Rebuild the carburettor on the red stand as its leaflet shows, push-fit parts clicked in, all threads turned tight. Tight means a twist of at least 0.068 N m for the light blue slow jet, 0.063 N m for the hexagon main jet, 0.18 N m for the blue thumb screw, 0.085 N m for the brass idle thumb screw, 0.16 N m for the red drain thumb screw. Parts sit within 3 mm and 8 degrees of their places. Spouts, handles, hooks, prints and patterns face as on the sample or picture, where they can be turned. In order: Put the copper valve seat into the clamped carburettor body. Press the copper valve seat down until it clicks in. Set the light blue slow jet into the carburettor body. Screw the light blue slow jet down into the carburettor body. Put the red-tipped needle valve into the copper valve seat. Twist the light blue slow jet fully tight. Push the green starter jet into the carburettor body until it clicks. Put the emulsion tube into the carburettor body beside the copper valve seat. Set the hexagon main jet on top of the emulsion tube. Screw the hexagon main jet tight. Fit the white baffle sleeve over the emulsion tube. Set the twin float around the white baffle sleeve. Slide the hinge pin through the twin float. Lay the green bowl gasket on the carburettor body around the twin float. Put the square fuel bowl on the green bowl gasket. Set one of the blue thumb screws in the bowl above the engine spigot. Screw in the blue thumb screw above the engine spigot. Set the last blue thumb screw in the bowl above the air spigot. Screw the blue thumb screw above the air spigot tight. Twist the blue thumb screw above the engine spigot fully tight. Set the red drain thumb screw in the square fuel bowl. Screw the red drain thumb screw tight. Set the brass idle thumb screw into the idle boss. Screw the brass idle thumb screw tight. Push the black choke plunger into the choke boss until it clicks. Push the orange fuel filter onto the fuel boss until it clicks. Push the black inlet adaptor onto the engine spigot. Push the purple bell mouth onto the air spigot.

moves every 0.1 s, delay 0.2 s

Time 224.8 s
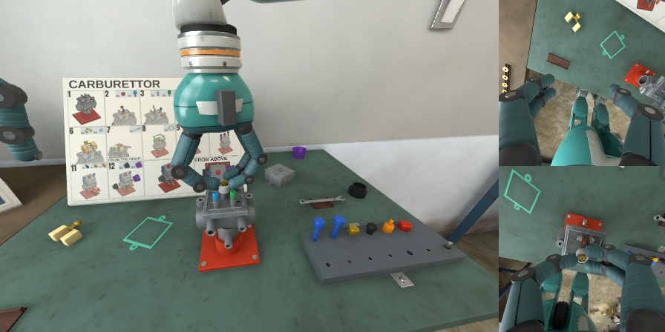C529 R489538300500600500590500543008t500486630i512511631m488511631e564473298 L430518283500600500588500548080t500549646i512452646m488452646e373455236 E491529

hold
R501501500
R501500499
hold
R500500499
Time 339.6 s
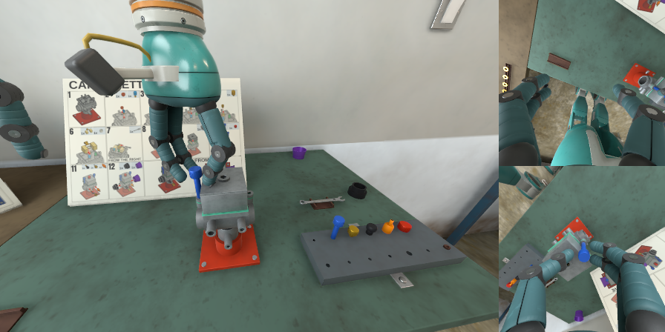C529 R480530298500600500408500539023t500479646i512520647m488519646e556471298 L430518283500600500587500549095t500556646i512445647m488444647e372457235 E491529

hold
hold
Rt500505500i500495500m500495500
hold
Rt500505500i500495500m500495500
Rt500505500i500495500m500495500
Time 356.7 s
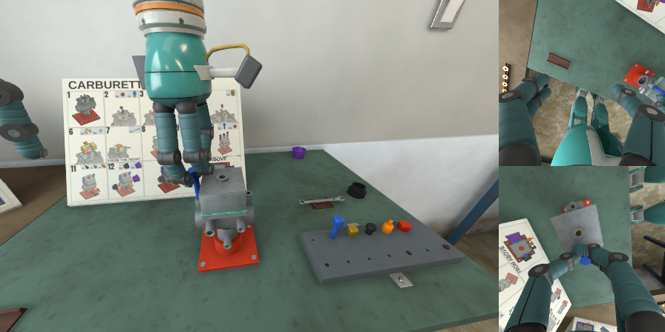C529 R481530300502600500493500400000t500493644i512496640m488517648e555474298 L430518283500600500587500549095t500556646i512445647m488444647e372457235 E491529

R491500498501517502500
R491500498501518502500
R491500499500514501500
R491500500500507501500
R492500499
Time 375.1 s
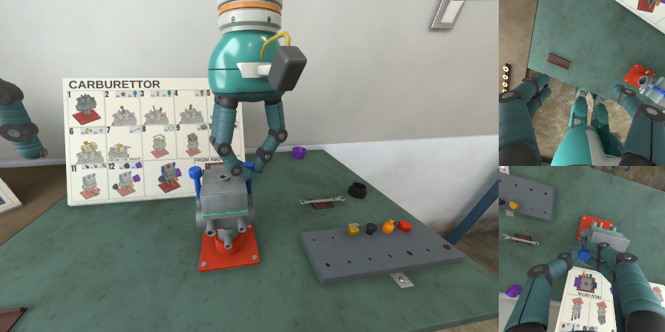C529 R499530302501600501410501457005t500489646i512511646m488511646e573478297 L429518283500600500587500549095t500556646i512445647m488444647e372457235 E491529

Rt500511495i500492496m500493497
Rt500505498i500497499m500497499
Rt500499500i500501500m500501500
Rt500498500i500502500m500502500
Rt500497500i500503500m500503500
Rt500496500i500504500m500504500
Rt500492499i500508500m500508500
Rt500494499
Ri500503500m500504500
Rt500499500m500501500
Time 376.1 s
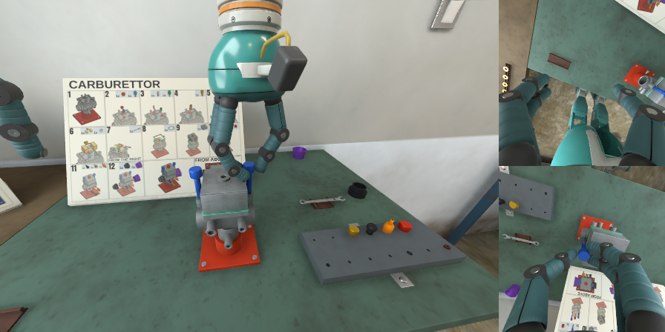C529 R499530302501600501410501457016t500483646i512516646m488516646e573478297 L430518283500600500587500549095t500556646i512445647m488444647e372457235 E491529

R500500500500498500500
R499500500499481500500
R498501500499460500500
R498501500500448500500
R499500500500445500500
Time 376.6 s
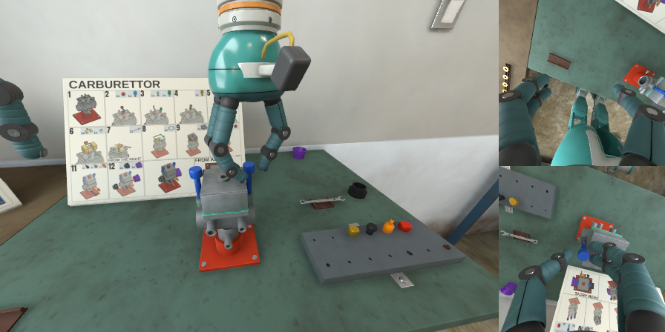C529 R498530302500600501415501447023t500479645i512519646m488520646e573478297 L430518283500600500587500549095t500556646i512445647m488444647e372457235 E491529

R499500501500443500500
R499500501500444500500
R499500500500444499500
R499500500500444499500
R498500499500444500500
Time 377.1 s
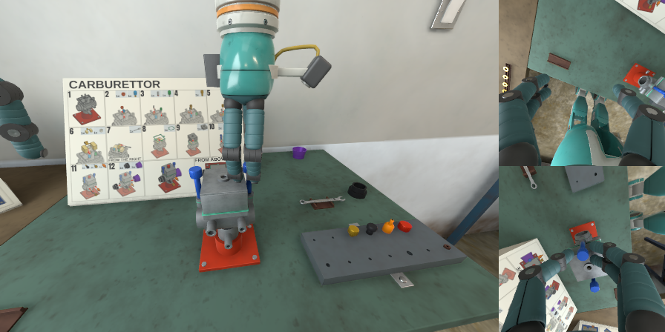C529 R498530302500600500500500400023t500479645i512519646m488520646e573476297 L430518283500600500587500549095t500556646i512445647m488444647e372457235 E491529

R499500499500443500500
R500500499500443500500
R500500499500443500500
R499500499500443500500
R499500499500444500500
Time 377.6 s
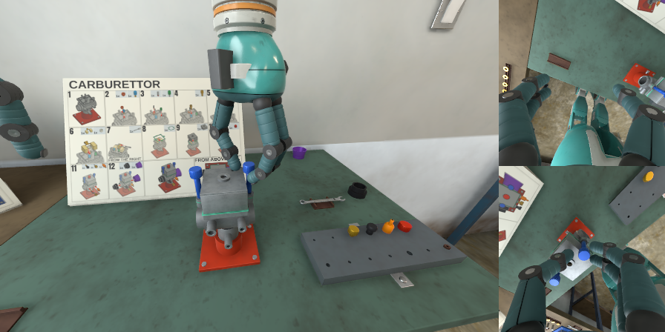C529 R497530301500600500592500460023t500479645i512519646m488520646e572475297 L430518283500600500587500549095t500556646i512445647m488444647e372457235 E491529

R500500498500443499500
R500500498500443499500
R500500499500443500500
R501500499500443500500
R502500499500444500500
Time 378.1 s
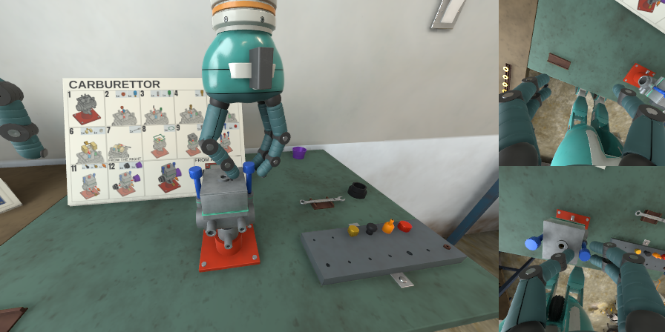C529 R497530301500600500586500552022t500480645i512519646m488520646e572474297 L430518283500600500587500549095t500556646i512445647m488444647e372457235 E491529

R501500500500443499500
R501500500500444499500
R501500500500444500500
R502500501500443500500
R502500501500443499500
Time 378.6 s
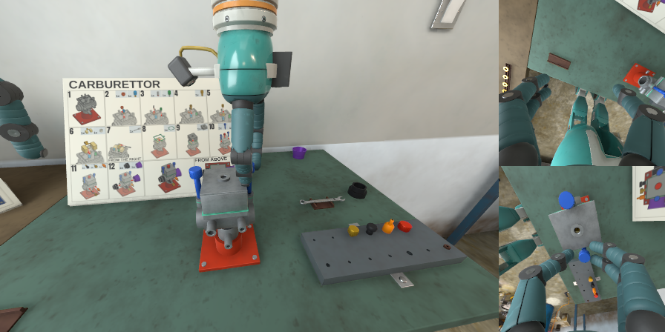C529 R497530301501600500497500600023t500480645i512519646m488520646e572473297 L430518283500600500587500549095t500556646i512445647m488444647e372457235 E491529

R501500501500443499500
R500500501499444499500
R500500501499460500500
R500500500500483500500
hold
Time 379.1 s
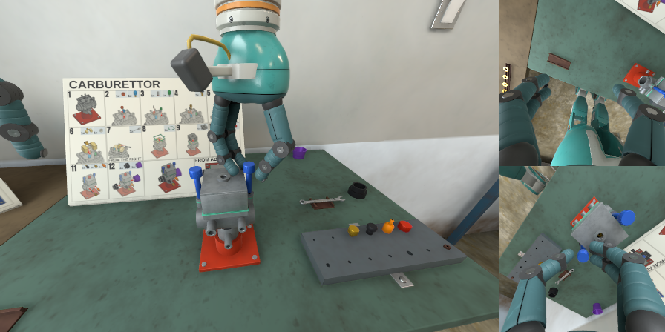C529 R498530301501600500412501547023t500480645i512519646m488520646e573472297 L430518283500600500587500549095t500556646i512445647m488444647e372457235 E491529

hold
Rt500505500i500496500m500495500
hold
Rt500505500i500496500
Rt500505500i500496500m500495500
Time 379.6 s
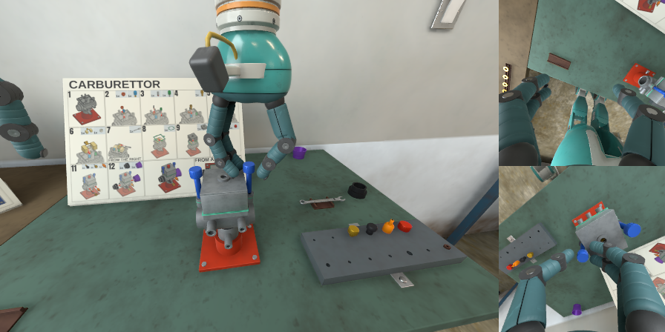C529 R498530301501600500406500533022t500480645i512519646m488519646e573472297 L430518283500600500587500549095t500556646i512445647m488444647e372457235 E491529

Rt500505500i500496500m500495500
Rt500499500i500496500m500495500
Rt500499500i500496500m500499500
Ri500496500
Ri500496500
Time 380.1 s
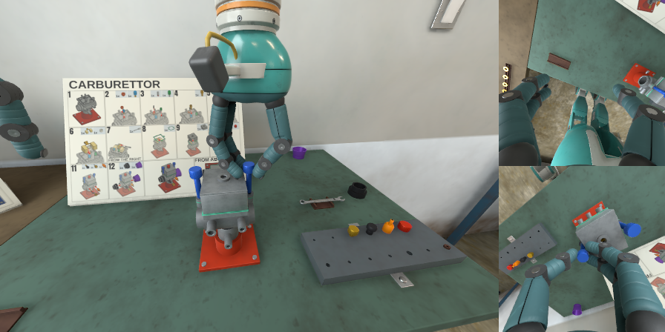C529 R498530301501600500406500533010t500485646i512512646m488513647e573472297 L430518283500600500587500549095t500556646i512445647m488444647e372457235 E491529

Ri500495500
Ri500495500
Rt500503499i500499499m500498499
Rt500514494i500491496m500489496
Rt500522489i500486492m500483492
R501500500500507500500t500523488i500484492m500482492
R500500500500528500500
R499499499500547501500t500520490
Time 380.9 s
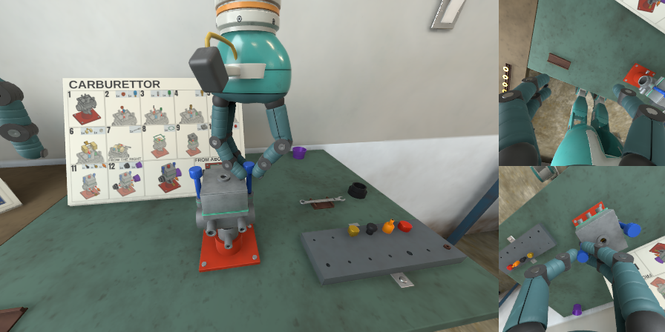C529 R498530301501600500406501533005t500487645i512507646m488511646e573472297 L430518283500600500587500549095t500556646i512445647m488444647e372457235 E491529

R499499499500555501500m500482492
R499500499500557500500t500522488i500484492m500480491
R499500499500557500500t500521489i500485492m500481491
R499499499500557500500t500524487i500483491m500479490
R499499499500557501500t500526485i500481490m500476488
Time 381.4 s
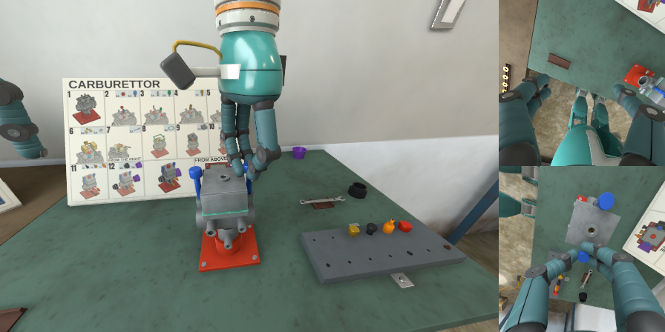C529 R501529301500600500459500591003t500488644i512506645m488511646e576472297 L432517283500600500587500549095t500556646i512445647m488444647e375457235 E491529

R499500499500556501500t500528483i500479488m500475487
R499499499500556501500
R499499499500556500500
R499499499500557500500e499498500
R499499499500557501500
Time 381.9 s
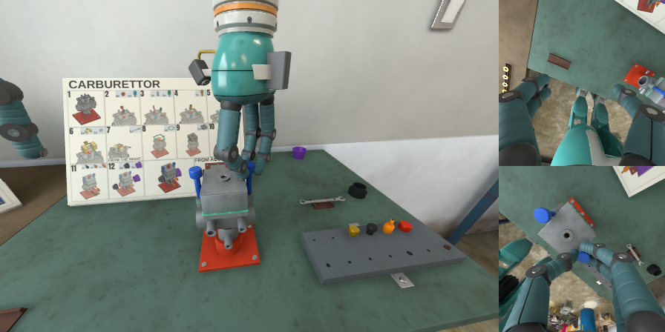C529 R500529301500600500559500581002t500489644i512505645m488511646e576474297 L432517283500600500587500549095t500556646i512445647m488444647e375457235 E491529

R499499499500556501500
R499499499499556501500
R499499499500557501500
R499499499500556501500
R499499499500556501500
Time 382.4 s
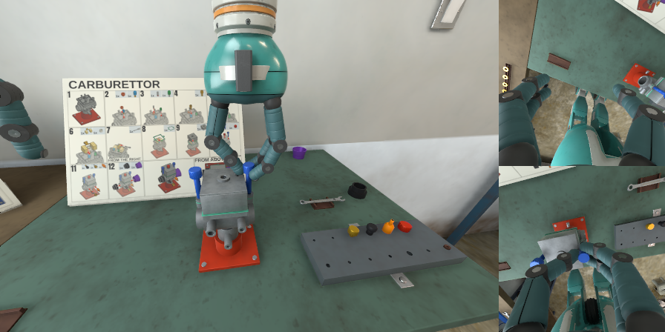C529 R500530302500600500598500478002t500489644i512505645m488511646e575474297 L432517283500600500587500549095t500556646i512445647m488444647e375457235 E491529

R499499499500557501500
R498499499500557501500
R498499499500557501500
R498499499500557501500
R498499499501556500500
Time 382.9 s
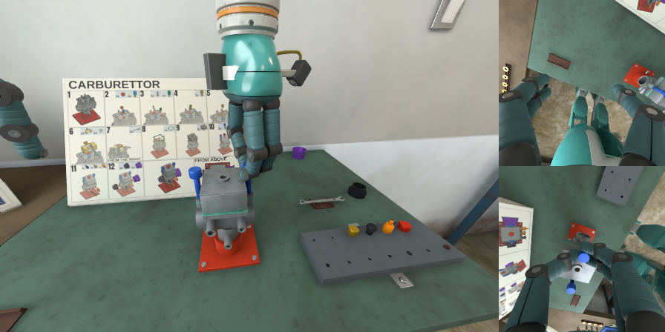C529 R498530302500600500530500404002t500489644i512505645m488511646e573476297 L430518283500600500587500549095t500556646i512445647m488444647e372457235 E491529

R498499499501556500500
R498499499501557501500
R498499499500556501500
R498499499500550501500
R498499500500529500500
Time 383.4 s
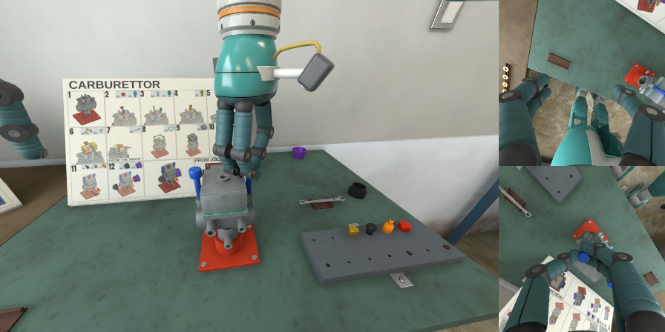C529 R499530302501600501440501420002t500489644i512505645m488511646e573478297 L430518283500600500587500549095t500556646i512445647m488444647e372457235 E491529

R498499500501509500500t500527484i500481490m500474487
hold
hold
Rt500519491i500487494m500483492
Rt500505498i500497498m500496498
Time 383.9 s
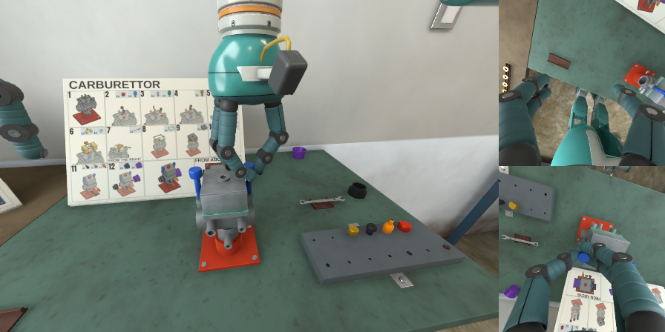C529 R499530301501600501410501456003t500488645i512505645m488511646e573479297 L430518283500600500587500549095t500556646i512445647m488444647e372457235 E491529

Rt500499500i500501500m500501500
Rt500498500i500502500m500502500
Rt500498499i500503500m500503500
Rt500496499i500507500m500505500
Rt500493500i500513500m500507500
Ri500514501
Rt500498501i500510501m500503500
Ri500503501
